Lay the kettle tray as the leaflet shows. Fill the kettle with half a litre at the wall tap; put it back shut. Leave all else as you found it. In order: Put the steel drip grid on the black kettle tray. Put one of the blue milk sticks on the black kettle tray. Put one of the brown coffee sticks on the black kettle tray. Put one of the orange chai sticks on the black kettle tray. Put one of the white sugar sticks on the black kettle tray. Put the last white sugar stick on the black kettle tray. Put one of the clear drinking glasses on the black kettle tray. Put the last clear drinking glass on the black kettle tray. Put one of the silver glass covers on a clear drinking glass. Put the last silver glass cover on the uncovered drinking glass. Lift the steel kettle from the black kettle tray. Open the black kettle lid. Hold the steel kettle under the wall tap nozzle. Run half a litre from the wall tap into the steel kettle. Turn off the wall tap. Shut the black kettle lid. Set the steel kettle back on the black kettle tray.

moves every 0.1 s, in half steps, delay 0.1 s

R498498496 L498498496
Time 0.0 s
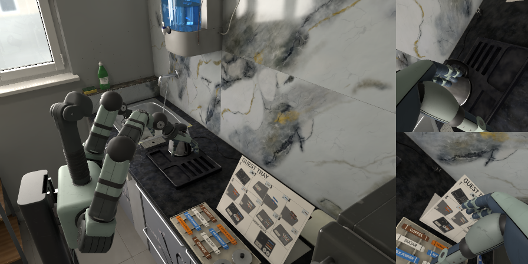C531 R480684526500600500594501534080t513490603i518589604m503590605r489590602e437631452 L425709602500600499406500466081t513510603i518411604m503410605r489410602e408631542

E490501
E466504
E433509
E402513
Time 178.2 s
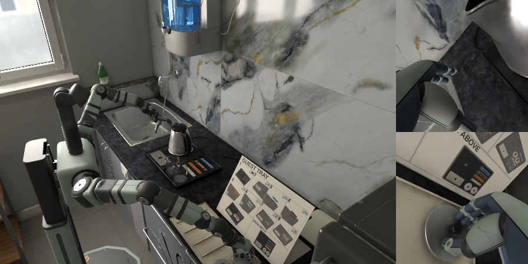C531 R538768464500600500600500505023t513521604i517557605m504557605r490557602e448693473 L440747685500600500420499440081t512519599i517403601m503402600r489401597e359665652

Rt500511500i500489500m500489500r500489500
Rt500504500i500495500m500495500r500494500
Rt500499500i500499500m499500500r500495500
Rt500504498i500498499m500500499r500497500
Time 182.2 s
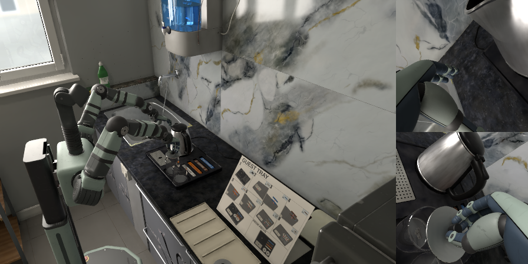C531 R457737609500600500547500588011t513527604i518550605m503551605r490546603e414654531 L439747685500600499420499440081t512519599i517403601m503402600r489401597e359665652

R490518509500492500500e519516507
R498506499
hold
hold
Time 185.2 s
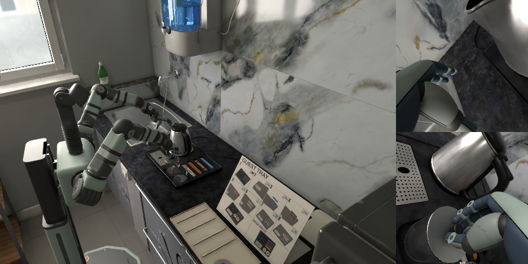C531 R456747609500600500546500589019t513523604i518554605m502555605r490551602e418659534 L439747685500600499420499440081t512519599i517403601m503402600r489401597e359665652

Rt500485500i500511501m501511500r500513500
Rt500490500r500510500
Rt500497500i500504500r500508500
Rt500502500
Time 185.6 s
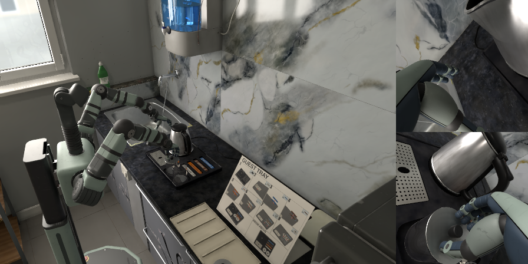C531 R456747609500600500546500589042t513511604i518565606m503566605r489565603e418659534 L439747685500600499420499440081t512519599i517403601m503402600r489401597e359665652

hold
R499496497
R499480497
R500464494
R506466479
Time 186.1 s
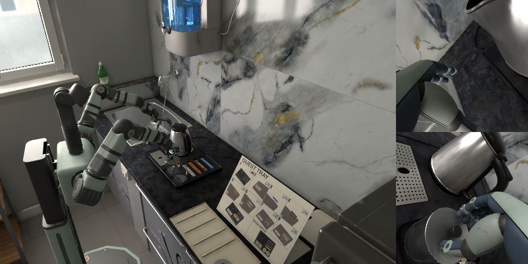C531 R457744609500600500546500589040t513513604i518565605m503566605r489566603e417658532 L439747685500600499420499440081t512519599i517403601m503402600r489401597e359665652

R515478461
R528488438502502501500
R538492418502504501500
R542498407500504500500
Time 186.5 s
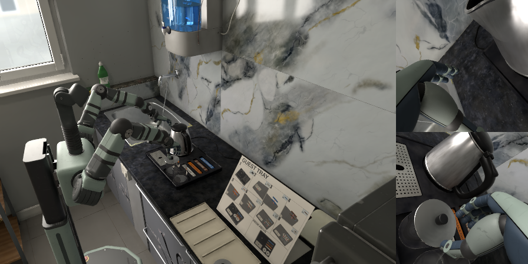C531 R461740599500600501547499588040t513513604i518565605m503566605r489566603e419654523 L439747685500600499420499440081t512519599i517403601m503402600r489401597e359665652

R544500403500504500500
R544502403500506500500
R544504403500506500500
R543504405500506500500
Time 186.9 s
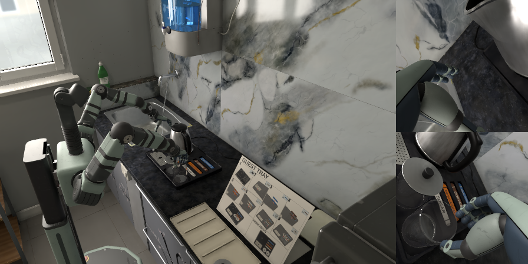C531 R472741576500600501551499586040t513513604i518565605m503566605r489566603e423652510 L439747685500600499420499440081t512519599i517403601m503402600r489401597e359665652

R544506403499506502500
R544508403499508502500
R544508403500508500500
R544508403500508500500
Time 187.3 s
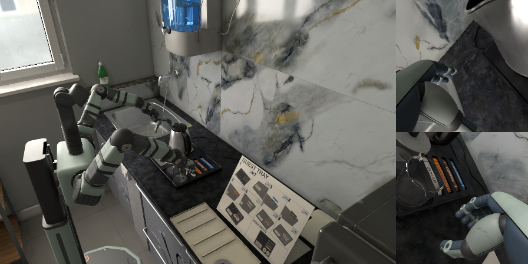C531 R481742558499600502555499583040t513513604i518565605m503566605r489566603e426653497 L439747685500600499420499440081t512519599i517403601m503402600r489401597e359665652

R541508404500508500500
R542508402500508500500
R542510402500508500500
R541512404498510499500
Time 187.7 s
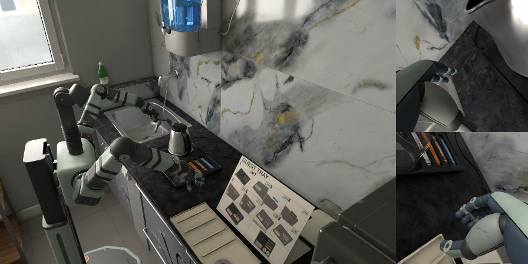C531 R492744535499600502560499580040t513513604i518565605m503566605r489566603e428656485 L439747685500600499420499440081t512519599i517403601m503402600r489401597e359665652

R539512404498510499500
R539512404500510500500
R537512403500510500500
R538514401500510500500
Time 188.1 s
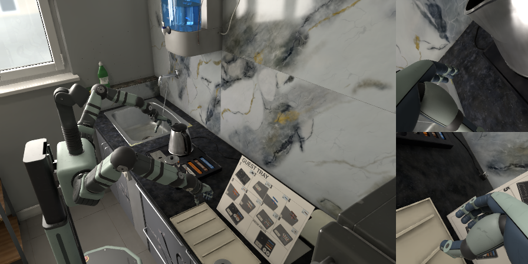C531 R500747516499600502566499575040t513513604i518565605m503566605r489566603e430661476 L439747685500600499420499440081t512519599i517403601m503402600r489401597e359665652

R535514404500510500500
R535514404498512499500
R533514403498512499500
R531516403498514499500
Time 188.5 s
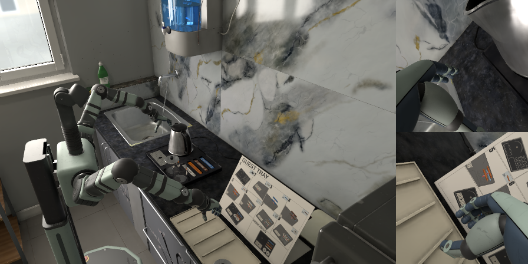C531 R510751492500600501572499569040t513513604i518565605m503566605r489566603e432667468 L440747685500600500420499440081t512519599i517403601m503402600r489401597e359665652

R529518402500514500500
R527518401500514500500
R525518400498514499500
R524518404498514499500
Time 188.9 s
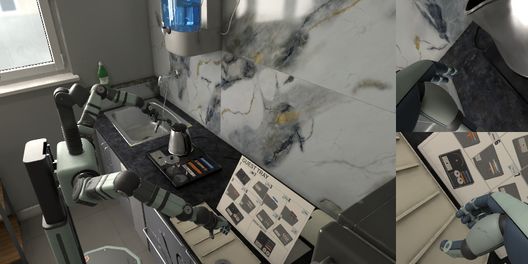C531 R516754473499600501579500562040t513513604i518565605m503566605r489566603e434677460 L440747685500600500420499440081t512519599i517403601m503402600r489401597e359665652

R522518410498514499500
R517512427498510499500
R512506447500508500500
R506502474
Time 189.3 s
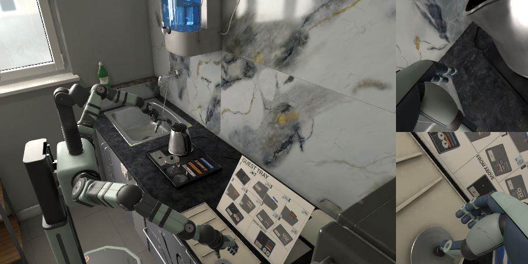C531 R521758455499600500584500555040t513513604i518565605m503566605r489566603e436686456 L440747685500600500420499440081t512519599i517403601m503402600r489401597e359665652

hold
R499496502
hold
hold
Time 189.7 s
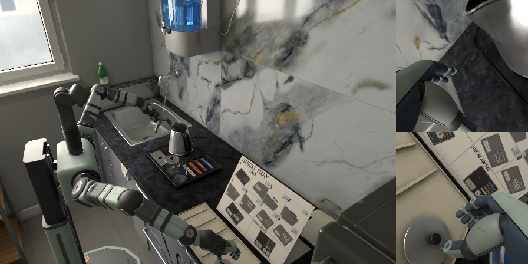C531 R522758453499600501584500554040t513513604i518565605m503566605r489566603e437688455 L440747685500600500420499440081t512519599i517403601m503402600r489401597e359665652

hold
hold
R495498502
R494496504
hold
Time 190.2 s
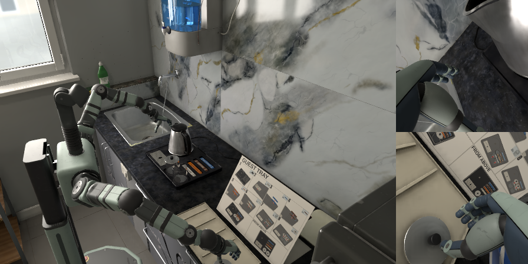C531 R521758453499600501584500554040t513513604i518565605m503566605r489566603e436687455 L440747685500600500420499440081t512519599i517403601m503402600r489401597e359665652

hold
R497498501
hold
R492510499
R481528495498500499500
R478540491
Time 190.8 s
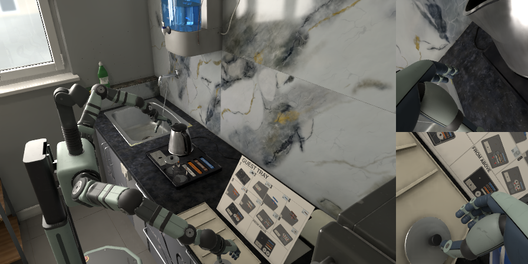C531 R520761453499600500584500554040t513513604i518565605m503566605r489566603e436687455 L440747685500600500420499440081t512519599i517403601m503402600r489401597e359665652

R485542494499500497500
R491534496
R496516500
hold
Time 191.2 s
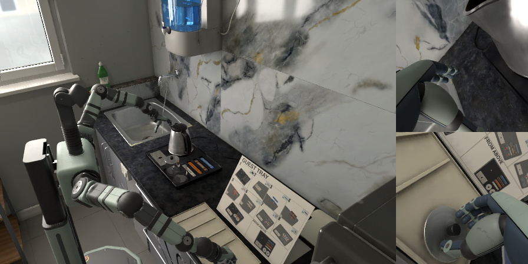C531 R518768452500600500584500554040t513513604i518565605m503566605r489566603e436690454 L440747685500600500420499440081t512519599i517403601m503402600r489401597e359665652

hold
hold
Rt500504500i500497500m500497500r500496500
Rt500507500i500493500m500493500r500492500
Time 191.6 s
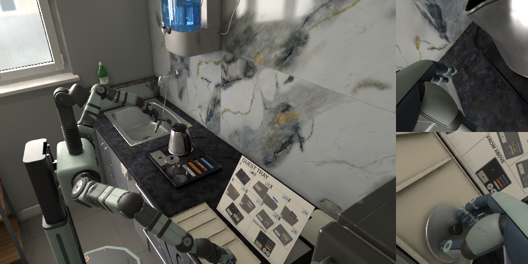C531 R518768452501600500584500554039t513513604i518565605m503565605r490566603e436690454 L440747685500600500420499440081t512519599i517403601m503402600r489401597e359665652

Rt500510500i500490500m500490500r500490500
Rt500512500i500489500m500489500r500489500
Rt500511500i500489500m500489500r500489500
Rt500509500i500495500m500495500r500494499
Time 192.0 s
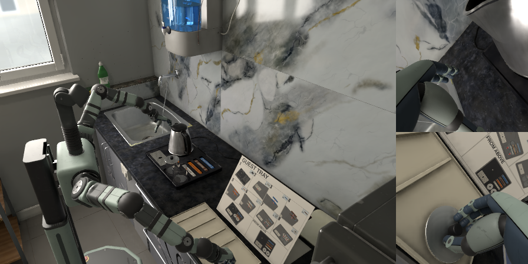C531 R518768452501600500584500554018t513523605i518554605m503555605r489554603e436690454 L440747685500600500420499440081t512519599i517403601m503402600r489401597e359665652

Rt500504500i499495500m500495500r500495499
Rt500503499i499497499m500499499r500495500
Rt500507497i499495498m500498498r500496500
R496500499t501512495i500493497m500497498
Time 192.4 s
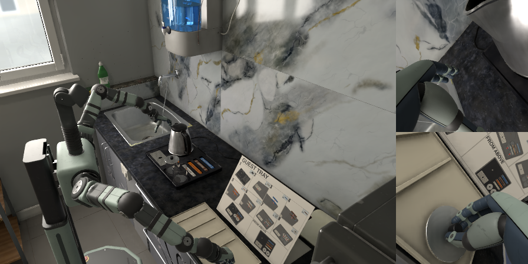C531 R518768452501600500584500554012t513526605i518551606m503551606r489547602e436690454 L440747685500600500420499440081t512519599i517403601m503402600r489401597e359665652

R496488499t501510497i500495498m500498499
R497468501t501507498i500496499
R498458510
R497466520t500506498
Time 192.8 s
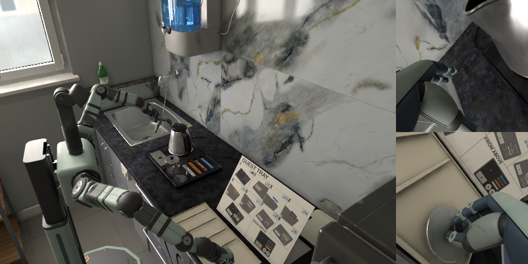C531 R518763453501600500584500554011t513527604i518551605m503551605r489546602e435686454 L440747685500600500420499440081t512519599i517403601m503402600r489401597e359665652

R495476541i499495498
R494482566e498466521
R489484586
R482482598500498500500
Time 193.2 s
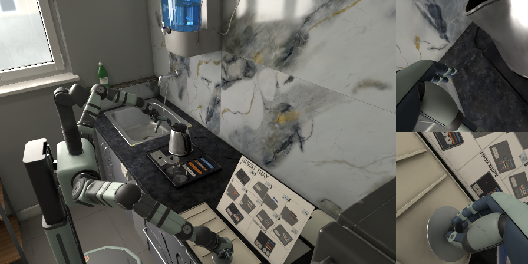C531 R517759466501600500584500554011t512527604i517550605m503551605r489546602e434678458 L440747685500600500420499440081t512519599i517403601m503402600r489401597e359665652

R478482603
R475484604
R472484601
R471484598t501509498m500497499
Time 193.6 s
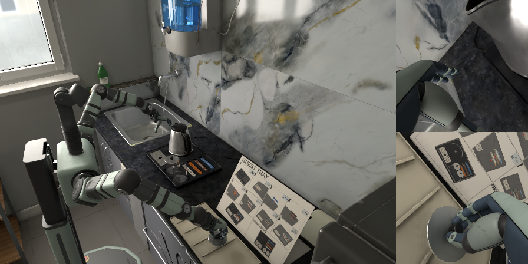C531 R512757485500600500584500554011t512527604i517550605m503551605r489546602e433669468 L440747685500600500420499440081t512519599i517403601m503402600r489401597e359665652

R468484599t501507498
R466484599
R465484598
R463482595
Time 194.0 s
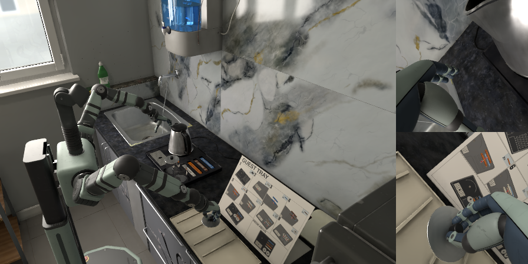C531 R506754507500600499584500554011t513527604i517551605m503551605r489546602e431661478 L440747685500600500420499440081t512519599i517403601m503402600r489401597e359665652

R463482597
R461482596
R459482596
R460482594e489484551
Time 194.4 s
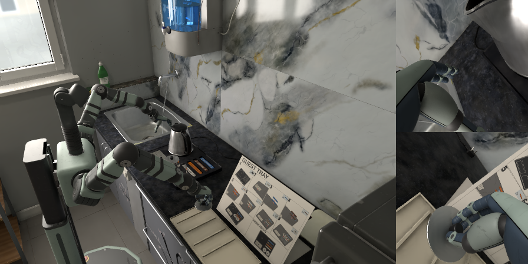C531 R497750529500600499584500554011t513527604i517551605m503551605r489546602e429656490 L440747685500600500420499440081t512519599i517403601m503402600r489401597e359665652

R460480594
R459480591
R457478591
R456478592
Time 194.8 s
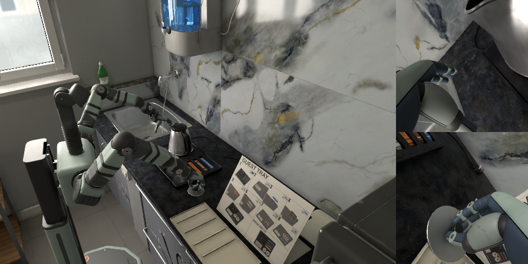C531 R488747549500600499584500554011t513527604i517551605m503551605r489546602e424652503 L440747685500600500420499440081t512519599i517403601m503402600r489401597e359665652

R455478594503500499500
R456476592
R456476588
R455474590
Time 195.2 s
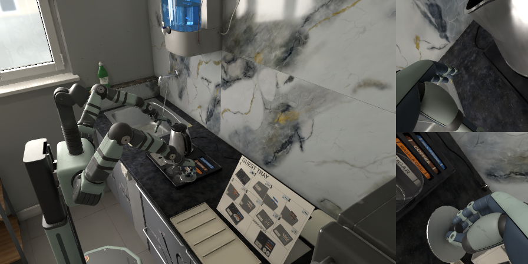C531 R478741572500600500584500554011t513527604i517551605m503551605r489546602e418651516 L439747685500600499420499440081t512519599i517403601m503402600r489401597e359665652

R457474584
R462478576
R470490557t500506498i500496499
R481506533
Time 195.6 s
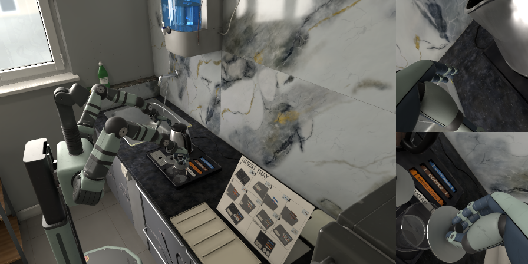C531 R469738589501600500584500554011t513527604i517551605m503551605r489546602e413651526 L439747685500600499420499440081t512519599i517403601m503402600r489401597e359665652

R492512514
R499506502
R499500497
hold
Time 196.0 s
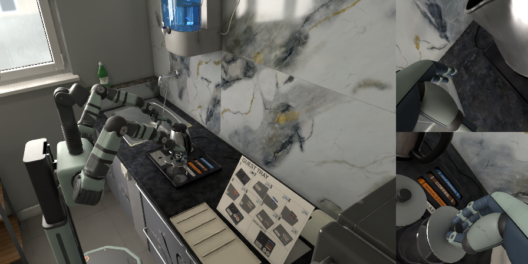C531 R468740591500600500584500554011t513527604i518550605m503551605r489546602e413653528 L440747685500600499420499440081t512519599i517403601m503402600r489401597e359665652

hold
hold
hold
R502498494
hold
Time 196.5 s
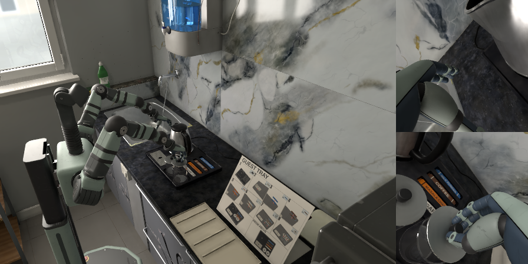C531 R468739591500600500584500554011t513527604i518550605m503551605r489546602e413652528 L439747685500600499420499440081t512519599i517403601m503402600r489401597e359665652

hold
hold
R496512494
R495524492
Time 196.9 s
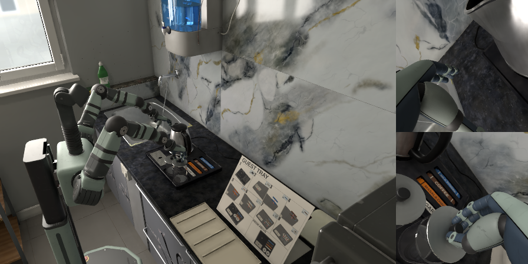C531 R469740591501600500584500554011t513527604i518550605m503551605r489546602e413653528 L439747685500600499420499440081t512519599i517403601m503402600r489401597e359665652

R496526494
R497522497
R499518497
R499516497
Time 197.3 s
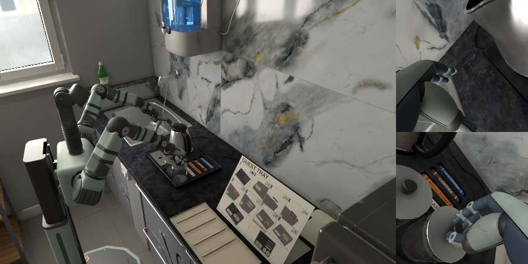C531 R468746590500600500584500554011t513527604i518550605m503551605r489546602e415654529 L439747685500600499420499440081t512519599i517403601m503402600r489401597e359665652

hold
R497502497
hold
hold
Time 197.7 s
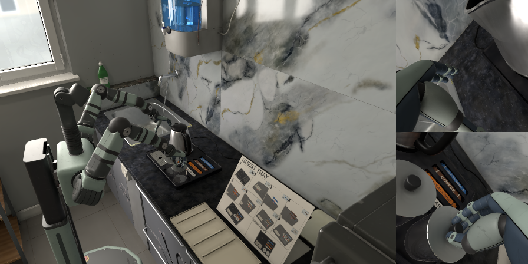C531 R468747590500600500584500554011t513527604i518550605m503551605r489546602e415655530 L439747685500600499420499440081t512519599i517403601m503402600r489401597e359665652

Rt499505499i500497499m501498499
Rt500502500i500499500m500499500
Rt500499500i500501500m500501500
Rr500501500
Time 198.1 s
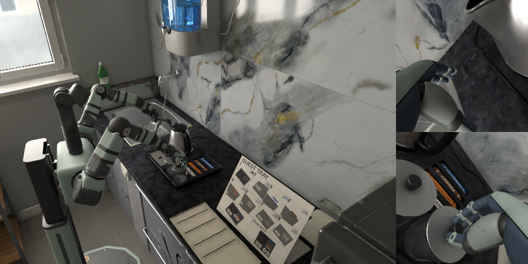C531 R468747590500600500584500554012t512526604i518551605m503551605r489546602e415655530 L439747685500600499420499440081t512519599i517403601m503402600r489401597e359665652

Rt500499500i500501500m500501500r500502500
Ri500501500m500501500
Rt500497500i500503500m500503500r500504500
Rt500494500i500508500m500507500r500509500
Rt500490500i500511500m500510500r500511500
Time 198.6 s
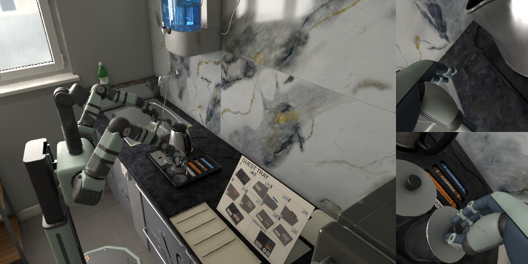C531 R468747590500600500584500554018t512524604i518553605m503554605r489549602e415655530 L439747685500600499420499440081t512519599i517403601m503402600r489401597e359665652

Rt500490500i500511500m500510500r500514500
Rr500511500
hold
hold
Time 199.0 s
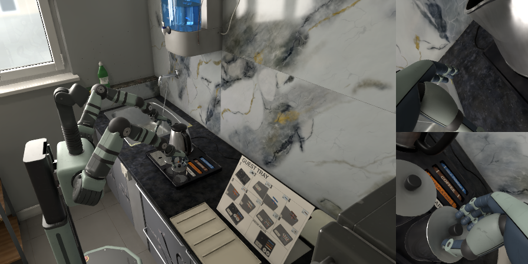C531 R468747590500600500584500554039t512513604i518566605m503565605r489565602e415655530 L439747685500600499420499440081t512519599i517403601m503402600r489401597e359665652

hold
R499496497r500501500
R499478497
R501460498502500501500
R507454494508506501500
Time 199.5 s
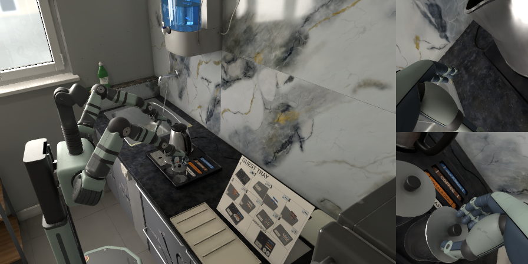C531 R468744590500600500584500554040t512512604i518566605m503565605r489566602e414653528 L440747685500600499420499440081t512519599i517403601m503402600r489401597e359665652

R512454490517514500500
R520458488523518500500
R521460489523518500500
R523462490523518500500
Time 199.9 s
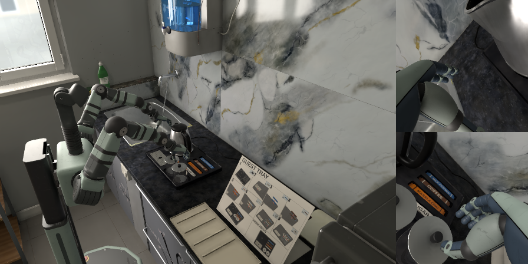C531 R472735590501599513589494545040t512512604i518566605m503565605r489566602e414650521 L439747685500600499420499440081t512519599i517403601m503402600r489401597e359665652

R521466491521518502500
R518470492517516500500
R513476494513510501500
R506486496508506501500
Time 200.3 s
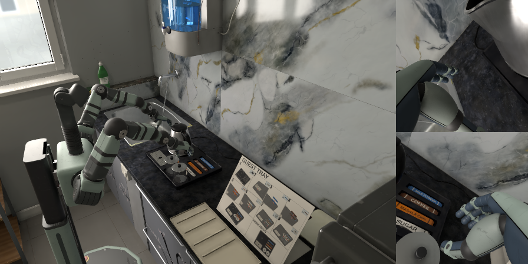C531 R476727589502596528594489531040t512512604i518566605m503565605r489566602e415649517 L439747685500600499420499440081t512519599i517403601m503402600r489401597e359665652

hold
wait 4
R497500497
hold
hold
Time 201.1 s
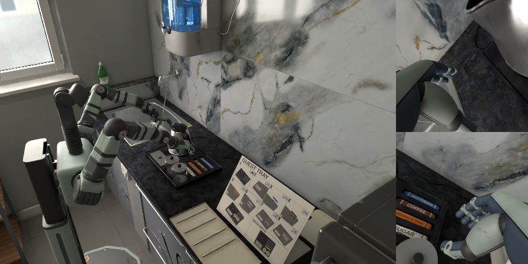C531 R476727589502596529595488530040t512512604i518566605m503565605r489566602e415649516 L439747685500600499420499440081t512519599i517403601m503402600r489401597e359665652

hold
B500502499
R499498497 B498508497
B496516494
B493524490
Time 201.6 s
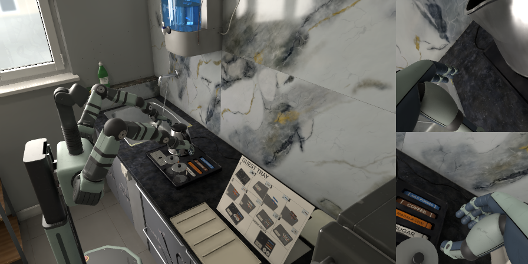C531 R476727589502596529595489529040t512512604i518566605m503565605r489566602e413649519 L439747686499600500420499441081t512519599i517403601m503402600r489401597e358665655

B491532487
B490539485
B489545482
B487551480
